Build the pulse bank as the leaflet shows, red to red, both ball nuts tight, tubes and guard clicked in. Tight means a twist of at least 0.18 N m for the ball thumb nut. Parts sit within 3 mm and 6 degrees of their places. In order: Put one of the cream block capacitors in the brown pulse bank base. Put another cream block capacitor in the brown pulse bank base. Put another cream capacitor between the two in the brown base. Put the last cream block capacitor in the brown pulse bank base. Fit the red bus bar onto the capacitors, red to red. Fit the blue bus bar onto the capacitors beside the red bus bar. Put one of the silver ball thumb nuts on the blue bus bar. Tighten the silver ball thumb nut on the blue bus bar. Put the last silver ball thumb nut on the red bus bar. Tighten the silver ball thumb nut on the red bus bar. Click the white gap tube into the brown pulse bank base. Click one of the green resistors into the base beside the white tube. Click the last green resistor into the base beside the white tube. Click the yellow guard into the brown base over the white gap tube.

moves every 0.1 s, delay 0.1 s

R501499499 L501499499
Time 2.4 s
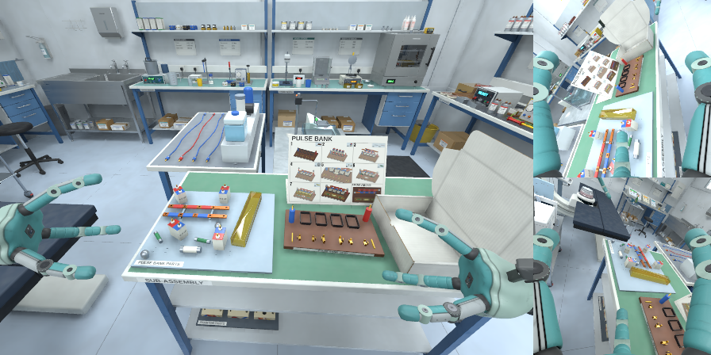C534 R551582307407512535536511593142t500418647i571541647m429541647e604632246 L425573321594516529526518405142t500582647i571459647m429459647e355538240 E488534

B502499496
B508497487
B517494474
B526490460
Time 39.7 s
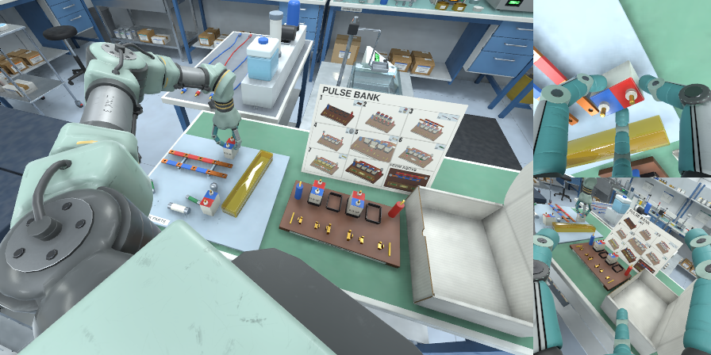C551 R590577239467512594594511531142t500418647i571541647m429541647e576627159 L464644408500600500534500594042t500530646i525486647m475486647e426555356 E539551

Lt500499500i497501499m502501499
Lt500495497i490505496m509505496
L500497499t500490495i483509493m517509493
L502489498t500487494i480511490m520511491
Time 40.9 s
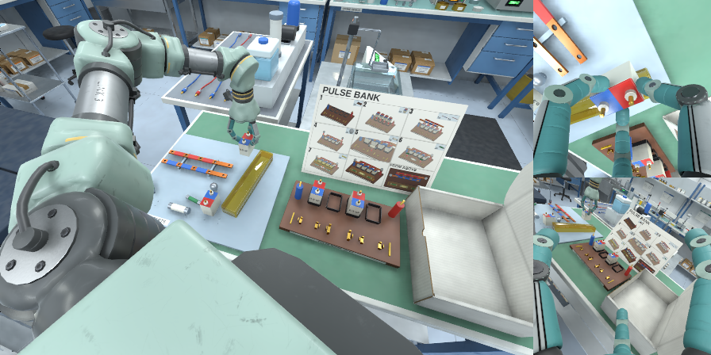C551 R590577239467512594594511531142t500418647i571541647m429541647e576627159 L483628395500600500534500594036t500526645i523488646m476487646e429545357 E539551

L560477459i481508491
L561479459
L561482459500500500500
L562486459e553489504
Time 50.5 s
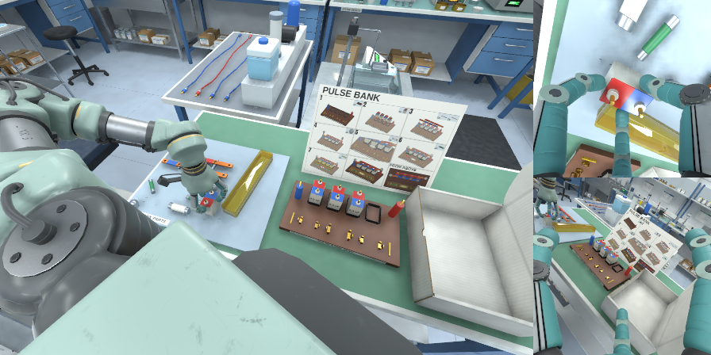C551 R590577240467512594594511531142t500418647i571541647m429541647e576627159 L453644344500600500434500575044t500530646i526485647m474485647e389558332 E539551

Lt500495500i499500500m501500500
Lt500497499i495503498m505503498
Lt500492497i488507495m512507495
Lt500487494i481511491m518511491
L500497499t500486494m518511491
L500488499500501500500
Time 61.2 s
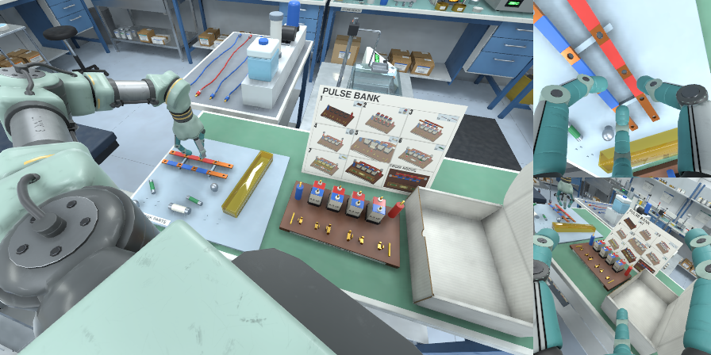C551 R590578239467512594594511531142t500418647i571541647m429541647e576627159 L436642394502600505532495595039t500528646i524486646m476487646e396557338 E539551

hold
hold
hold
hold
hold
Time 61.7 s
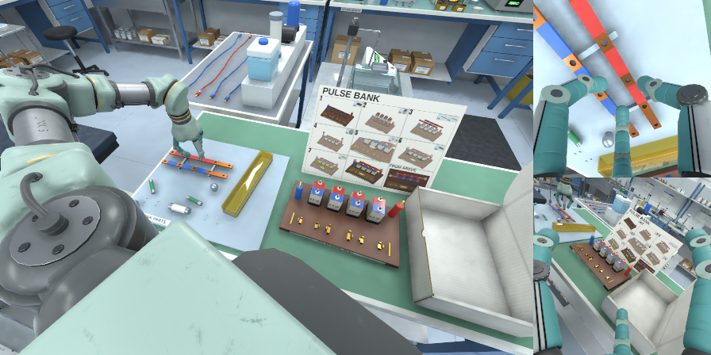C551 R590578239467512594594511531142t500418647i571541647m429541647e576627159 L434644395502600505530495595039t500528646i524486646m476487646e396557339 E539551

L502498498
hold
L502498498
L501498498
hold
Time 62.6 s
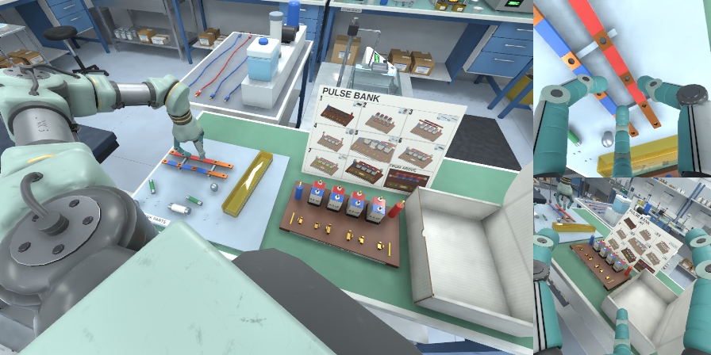C551 R590578239467512594594511531142t500418647i571541647m429541647e576627159 L435646395502600505530495595039t500528646i524486646m476487646e397557339 E539551

L500518500
L500516499
L500513499
L500508499
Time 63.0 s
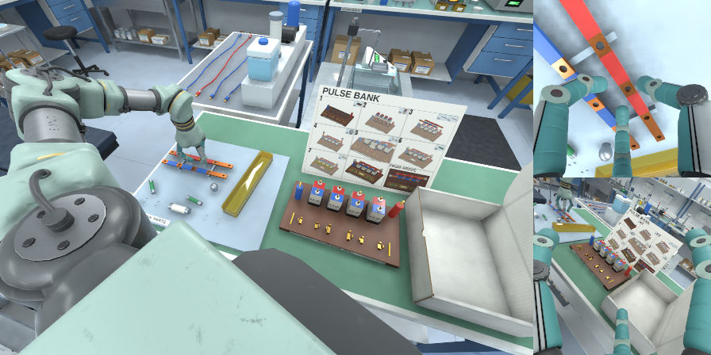C551 R590578239467512594594511531142t500418647i571541647m429541647e576627159 L435651395501600504529496595039t500528646i524486646m476487646e399558341 E539551

L500505499
L500502498
hold
hold
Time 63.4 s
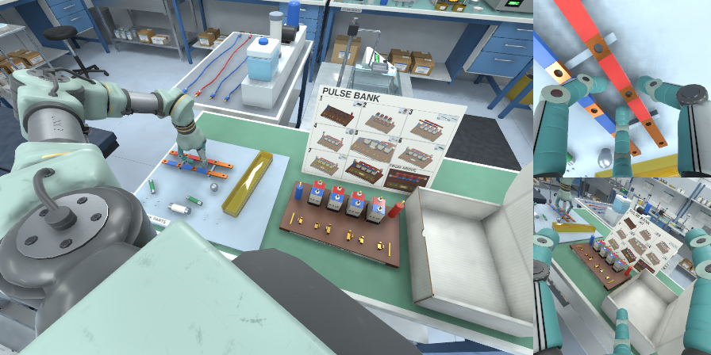C551 R590578239467512594594511531142t500418647i571541647m429541647e576627159 L435654395501600505529495595039t500528646i524486646m476487646e400559342 E539551

Lt500496500i498502500m503502500
Li497502500m504502500
Lt500496500m504502500
Lt500496500i497502500m504502500
Lt500496500i497502500m504502500
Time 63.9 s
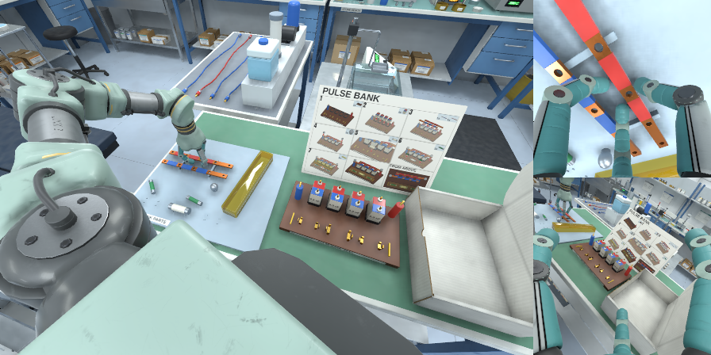C551 R590578239467512594594511531142t500418647i571541647m429541647e576627159 L435654395501600505529495595032t500524646i521488646m479488646e400559342 E539551

Lt500495500i497502501m504502500
Lt500501500i497502501m504502500
Li496502500m504502500
Li495503500m499500500
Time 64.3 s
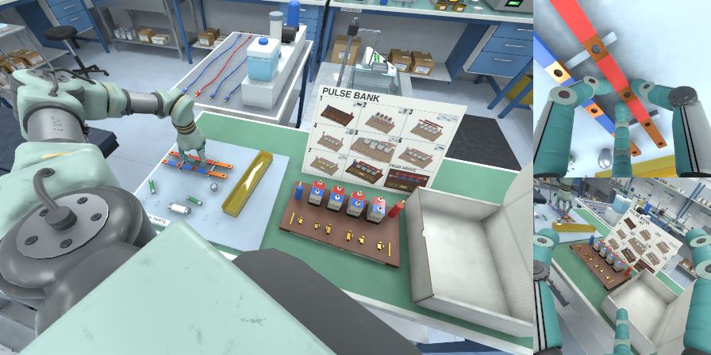C551 R590578239467512594594511531142t500418647i571541647m429541647e576627159 L435654395501600505529495595025t500521647i518490647m483490647e400559342 E539551

Li495503500m499500500
Li495503500
Li495503500
Li494503499
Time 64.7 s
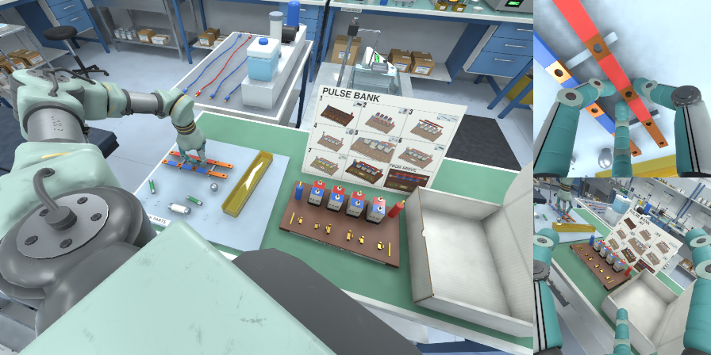C551 R590578239467512594594511531142t500418647i571541647m429541647e576627159 L435654395501600505529495595023t500523647i514492647m484491647e400559342 E539551

Li494503499
Li494504499
Lt500499500i499502499m502501500
Lt500487494i486510490m516509491
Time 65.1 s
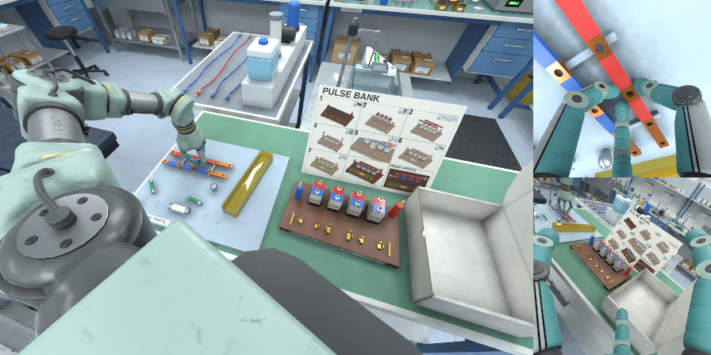C551 R590578239467512594594511531142t500418647i571541647m429541647e576627159 L435654395501600505529495595019t500524647i508494647m484491647e400559342 E539551

Lt500475487i474517477m529516480
Lt500468481i468521468m533519471
L500498499t500471483i471520470m527516476
Lt500470482
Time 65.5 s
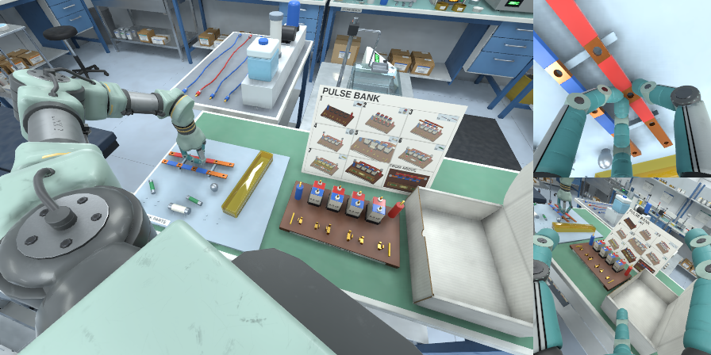C551 R590578239467512594594511531142t500418647i571541647m429541647e576627159 L435654395501600504529495595007t500521646i502495643m494495642e400559342 E539551

Li474520472
Li473520471
Li474520472
L500496499i473520472
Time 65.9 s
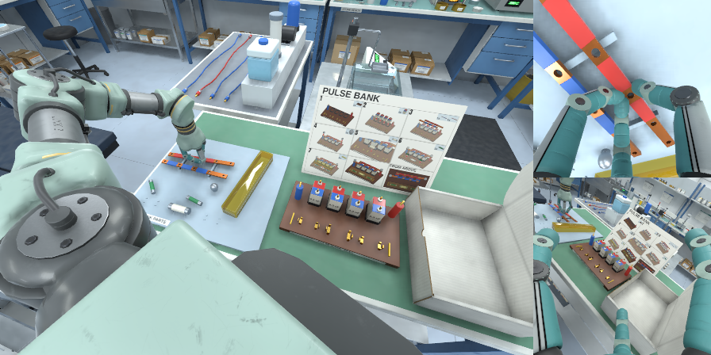C551 R590578239467512594594511531142t500418647i571541647m429541647e576627159 L435654395501600505529495595006t500521646i501495643m494496642e400559342 E539551

L501487499
L504476497i474520472
L516467493501501500500
L529464488
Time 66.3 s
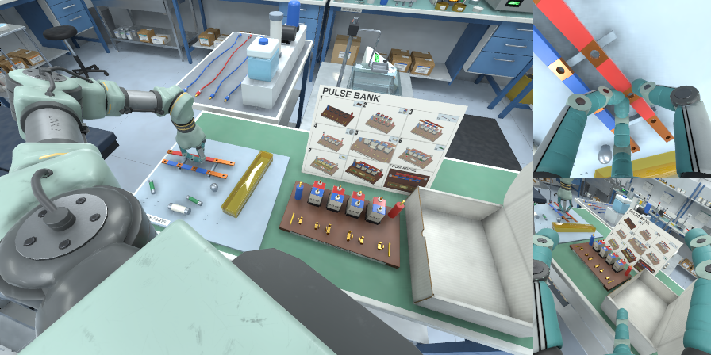C551 R590578239467512594594511531142t500418647i571541647m429541647e576627159 L435651395501600504529496595006t500521646i500495643m494496642e399558341 E539551

L544467483501501499500
Re502500500 L552471479501501499500e512492510
L558477477500502500500
L559480477500502500500
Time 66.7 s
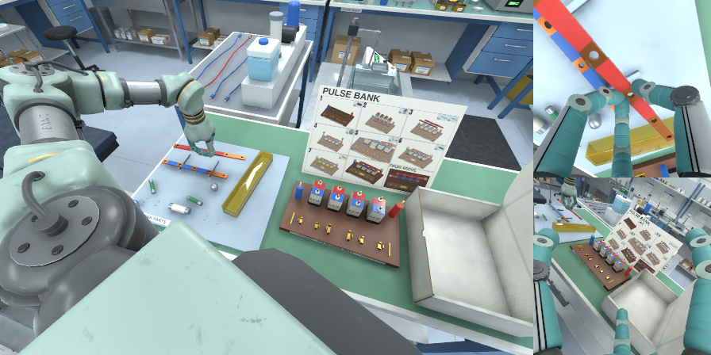C551 R590578239467512594594511531142t500418647i571541647m429541647e576627159 L449639390502600506531494595006t500521646i500495643m493496642e399556341 E539551

L559483476501502500500
L560485476501502499500
L560487476501502499500e537493522
L560489476501502499500e543492523
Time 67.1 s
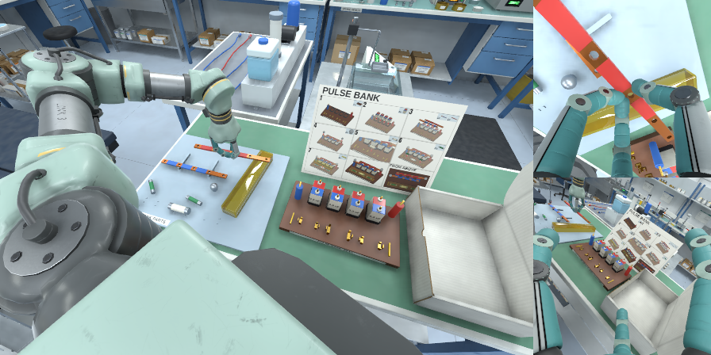C551 R590578239467512594594511531142t500418647i571541647m429541647e576627159 L473633380502600507533493594006t500521646i500495643m493496642e412553350 E539551

L561489476501502499500
L561491476501503499500
L561491476
L560492476501502499500
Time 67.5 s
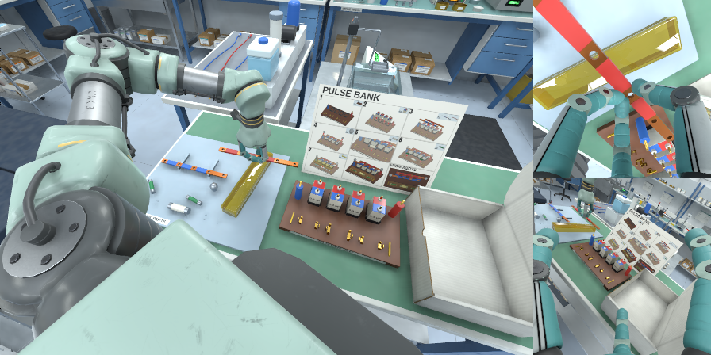C551 R590577239467512594594511531142t500418647i571541647m429541647e576627159 L492630373503600508536492593006t500521646i500495643m493496642e424551356 E539551

L560493476501502499500
L560494476501503499500
L560494476e563497507
Re501500502 L560495476501502499500
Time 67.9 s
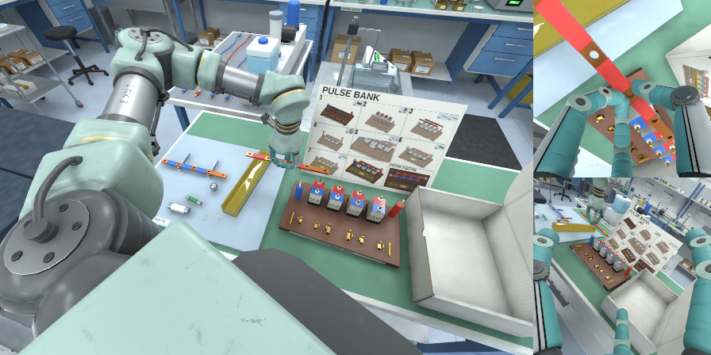C551 R590577239467512594594511531142t500418647i571541647m429541647e576627159 L514628365504600509538491592006t500521646i500495643m493496642e444550361 E539551

L561496476502502499500
L561496476
L560499476501502499500
L558501477
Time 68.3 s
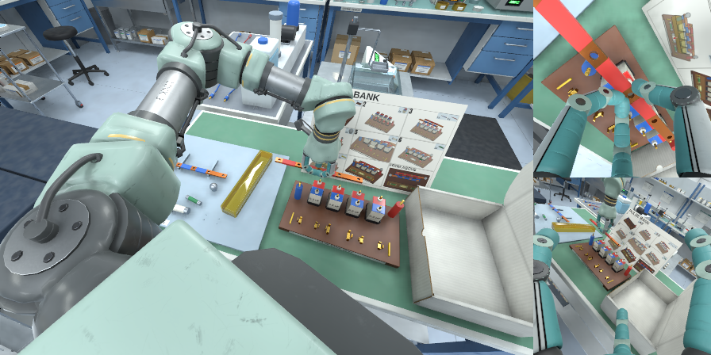C551 R590577239467512594594511531142t500418647i571541647m429541647e575627159 L536627356504599510540489591006t500521646i500495643m493496642e466549361 E539551

L556501478501502499500
L550503480
L540506484
L528508489
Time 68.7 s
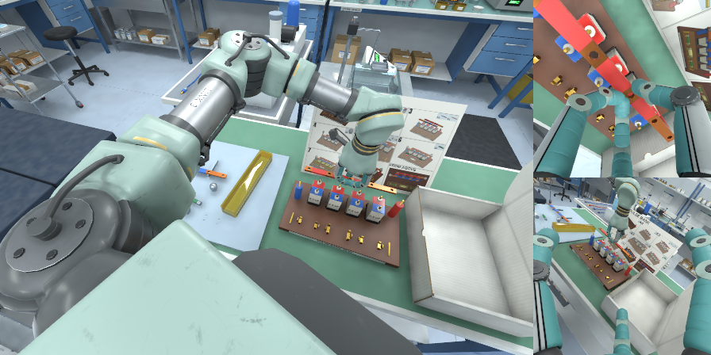C551 R590578239467512594594511531142t500418647i571541647m429541647e575627159 L557628348505599511542488590006t500521646i500495643m493496642e487551357 E539551

L515506494
hold
hold
hold
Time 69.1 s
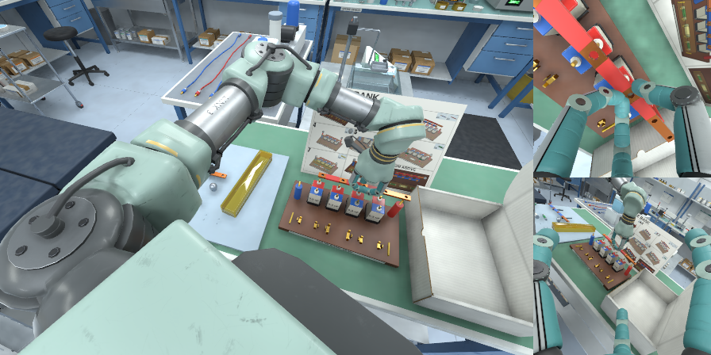C551 R590578239467512594594511531142t500418647i571541647m429541647e575627159 L564631345505599511542488590006t500521646i500495643m493496642e495553354 E539551

L498498499500501500500
L499498499
hold
hold
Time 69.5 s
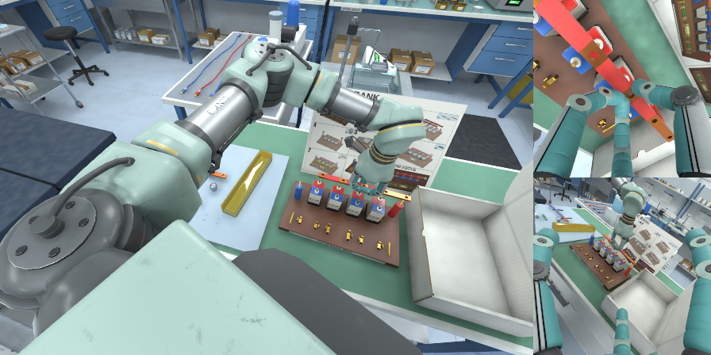C551 R590577239467512594594511531142t500418647i571541647m429541647e575627159 L565631345505599511543488590006t500521646i500495643m493496642e495553353 E539551

L497500501500501498500
L496503501499503497500
L495505501499504496500
L496504501499503497500
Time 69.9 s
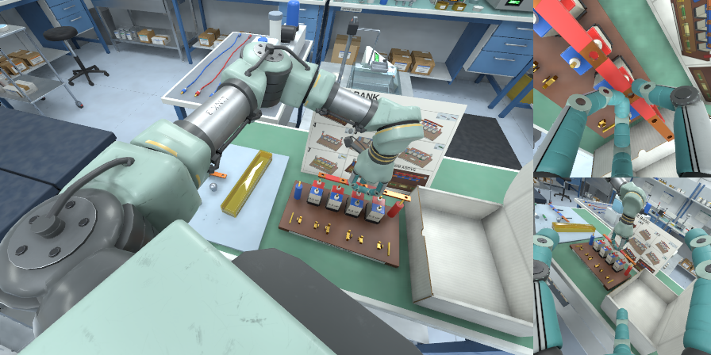C551 R590578239467512594594511531142t500418647i571541647m429541647e575627159 L564632345507599510544488589006t500521646i500495643m493496642e494554354 E539551

L497504500
L499504500
L499505499
L499505499
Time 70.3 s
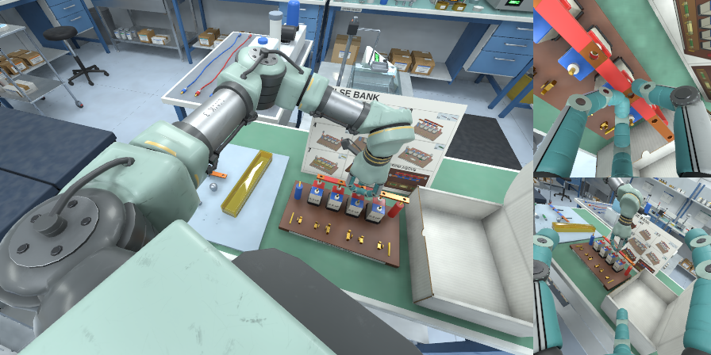C551 R590578239467512594594511531142t500418647i571541647m429541647e575627159 L564634346509599509546488588006t500521646i500495643m493496642e492557355 E539551

L498505499
L498505500
L498505500
L499505500
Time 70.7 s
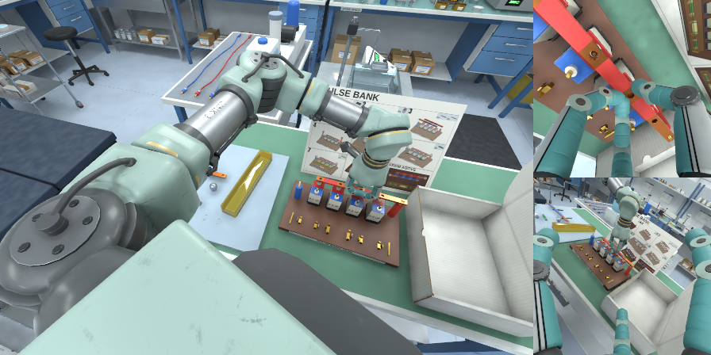C551 R590578239467512594594511531142t500418647i571541647m429541647e575627159 L564636346509599509546488588006t500521646i500495643m493496642e492558355 E539551

L499505500
L499504500
L498502500
hold
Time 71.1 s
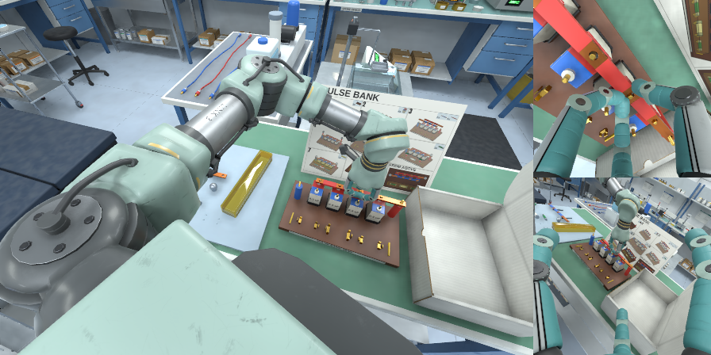C551 R590578239467512594594511531142t500418647i571541647m429541647e575627159 L564639346509599509546488588006t500521646i500495643m493496642e492559354 E539551

hold
hold
L499498500
hold
hold
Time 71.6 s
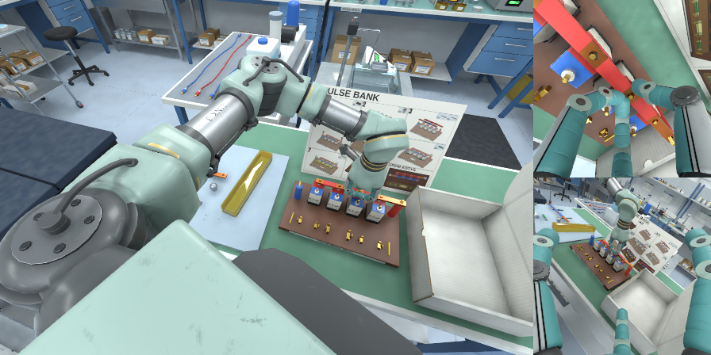C551 R590578239467512594594511531142t500418647i571541647m429541647e575627159 L564639346509599509546487588006t500521646i500495643m493496642e492559355 E539551

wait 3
Lm525515477
Li476520472m524515477
L498499500t500479489i483515482m517511485
L498500500t500493498i497505496m503504497
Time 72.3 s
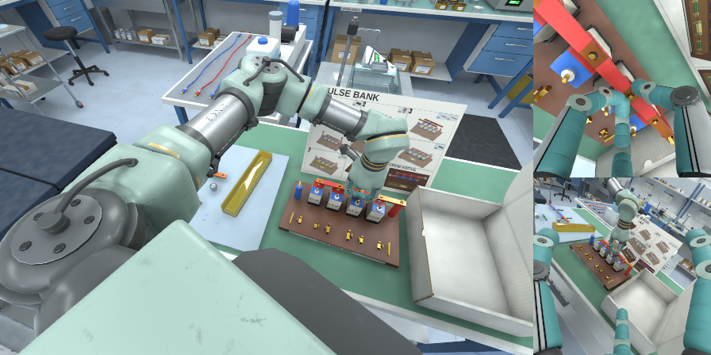C551 R590578239467512594594511531142t500418647i571541647m429541647e575627159 L564639346509599509546488588006t500521646i500495642m493496641e492559354 E539551

L498501500t500501500i504499501m496500501
Lt500502500i506499501m494499501
Lt500502499i508498501m493498501
Lt500502499m494499500
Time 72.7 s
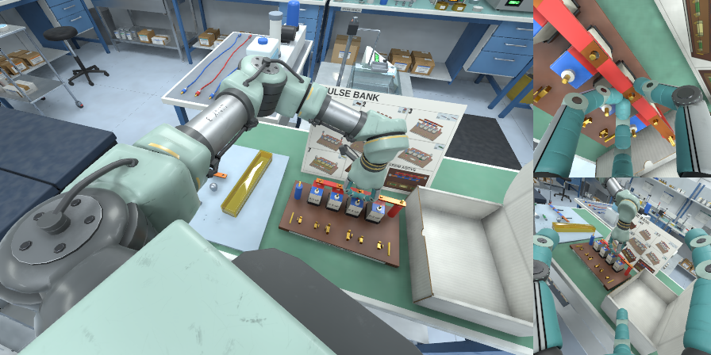C551 R590578239467512594594511531142t500418647i571541647m429541647e575627159 L564639346509599509546487588013t500524646i504493643m489495642e492560355 E539551

Li503499500m498499500
Li500500501
Lt500498500i498501500m501500500
Lt500495500i497501500m502500500
Li497501500
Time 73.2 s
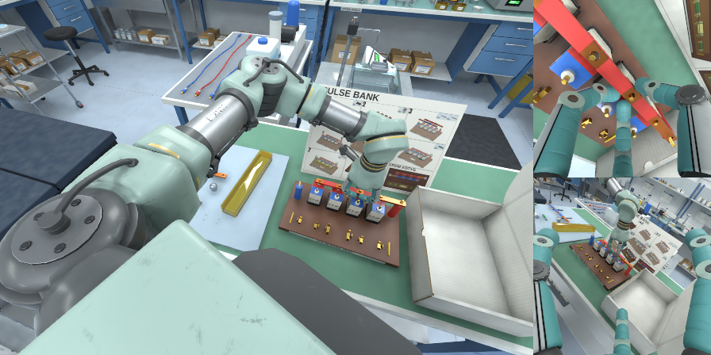C551 R590578239467512594594511531142t500418647i571541647m429541647e575627159 L564639346509599509546488588017t500525646i506492643m486494642e492560355 E539551

Lt500496500i497501500m502500500
Li497501499
Lt500496499i497501499
Lm501500500
Lt500496499i498502499m502500500
L497499499i498502499
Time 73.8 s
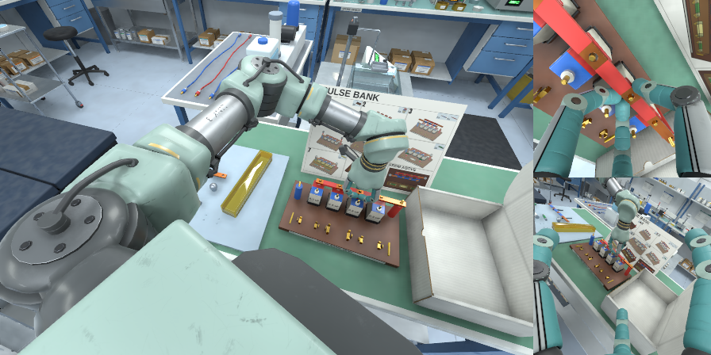C551 R590578239467512594594511531142t500418647i571541647m429541647e575627159 L564639346509599509546487588013t500522646i503492643m488494642e492560354 E539551

Lt500496499
L497499500
Lt500496498i499503499
hold
Lt500496498
Lm502501499
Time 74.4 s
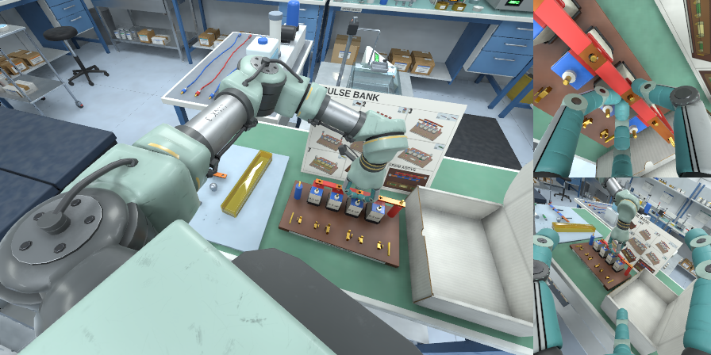C551 R590578239467512594594511531142t500418647i571541647m429541647e575627159 L563639346509599509546488588013t500521646i503492643m489493643e492560355 E539551

Li500504498
Lm502502499
hold
L498498500t500495498i500504499m503502499
L498490500
L496479500t500496498i501504499m502502499
L486472505501500498500t500502499i517497502m492496502
L470472512503499496500t500503499i522495502m488494503
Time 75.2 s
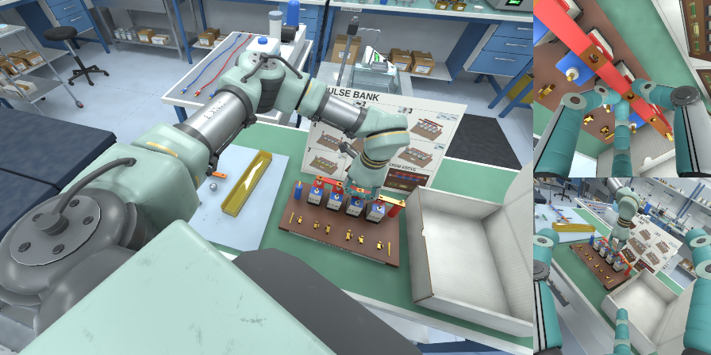C551 R590578239467512594594511531142t500418647i571541647m429541647e575627159 L563635346509599509546487588013t500521646i504492643m489494643e491558355 E539551

L452478520505499493500t500505500i522495503m487493504
L440485524508498491500t500505501i510495502m492495502
L433492526511498490500i502497501
L431496525513497490500t500502501
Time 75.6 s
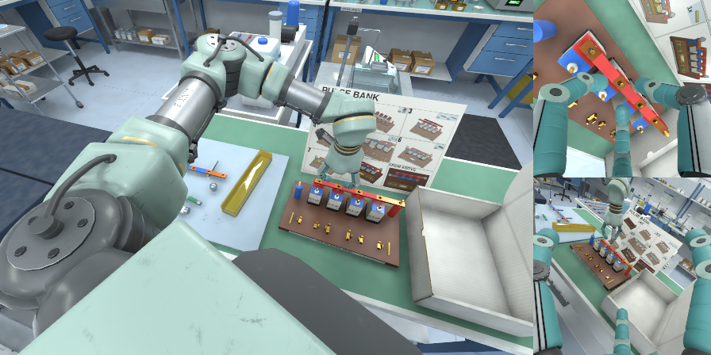C551 R590577239467512594594511531142t500418647i571541647m429541647e575627159 L547628354518597517543477587038t500526646i525487646m477487646e474553360 E539551

L430499524515497492500
L430499522516496493500i499500501
L429501521516496496500e430503489
L429503520514495499500e434502485
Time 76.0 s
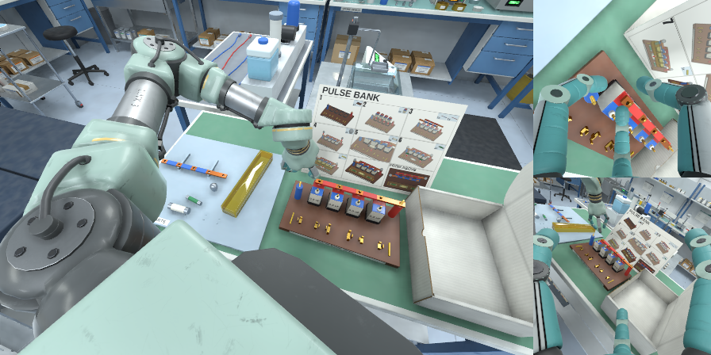C551 R590577239467512594594511531142t500418647i571541647m429541647e576627159 L522628363527590535536457583039t500527646i524486646m476486646e445554361 E539551

L430504520510495502500e439502481
L430504519506494505500e441502478
L430504519501495508500e444501475
L429505518496495510500e447499473
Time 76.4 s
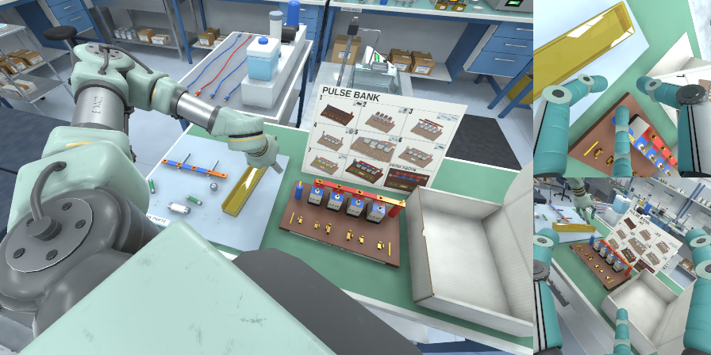C551 R590577239467512594594511531142t500418647i571541647m429541647e576627159 L497629371522585547532448579039t500527646i524486647m476486646e421555355 E539551

L429507517490495510500e452500471
L429507515486495510500e456501470
L429508514483496509500e461503470
L429509514481497507500e467504473
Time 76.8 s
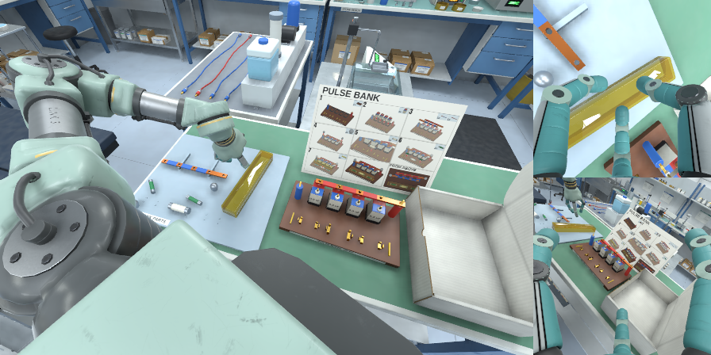C551 R590578239467512594594511531142t500418647i571541647m429541647e576627159 L471632378508593537533462587039t500527646i524486647m476486646e402555344 E539551

L430511513481497505500
L432512511482498503500
L438513508485498501500
L446514506488499500500
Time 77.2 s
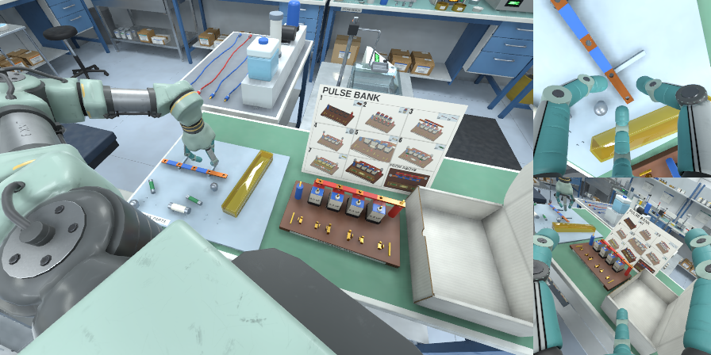C551 R590577240467512594594511531142t500418647i571541647m429541647e576627159 L445637382502599514531486594039t500527646i524486647m476486646e392556334 E539551

L459515504492499500500
L471515502
L485511501498500501500
hold
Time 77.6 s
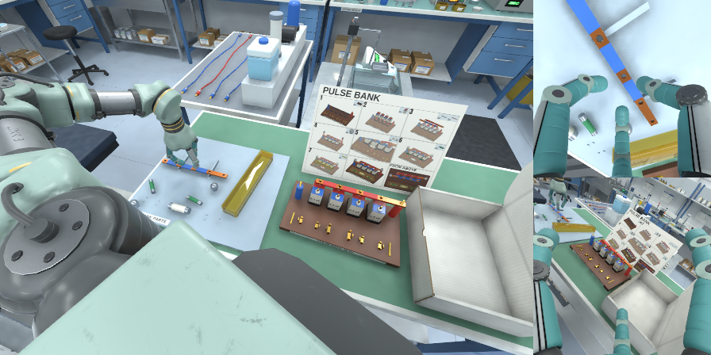C551 R590577240467512594594511531142t500418647i571541647m429541647e576627159 L431643383502600505530495595039t500527646i524486647m476486646e388557331 E539551

L499500499
L500498499
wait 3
L501498499
L503498499
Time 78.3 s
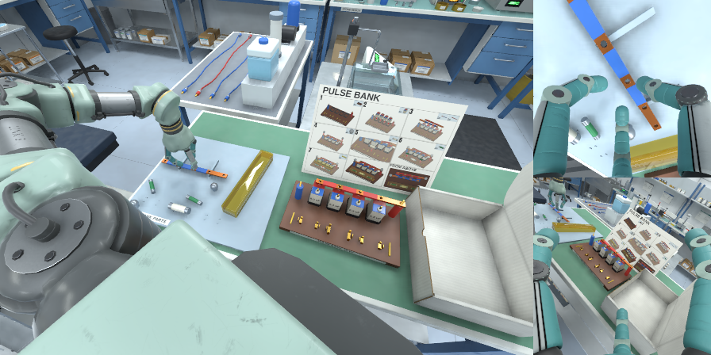C551 R590577240467512594594511531142t500418647i571541647m429541647e576627159 L430644384502600504530496595039t500527646i524486647m476486646e389557331 E539551

hold
hold
hold
L500503498
L500508498
